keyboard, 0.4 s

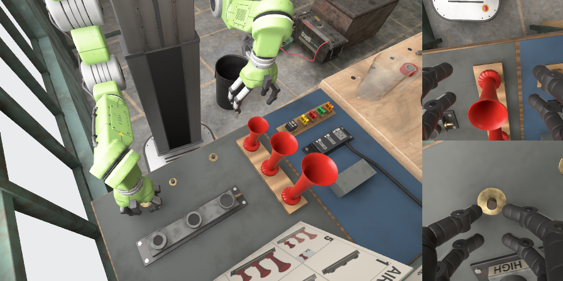R -171 681 185, 1 100 -4, 97 0 23, 20, tips 18 -18 147, 18 18 147, -18 18 147, -18 -18 147. L 134 552 458, 0 100 0, 93 0 36, 85, tips 18 50 147, 18 -50 147, -18 -50 147, -18 50 147. Base. Camera 715, 2 86 50, 100 -3 0

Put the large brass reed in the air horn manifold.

R> f15 x14 thumb 0 5 0 index 0 -6 0 middle 0 -6 0 ring 0 6 0
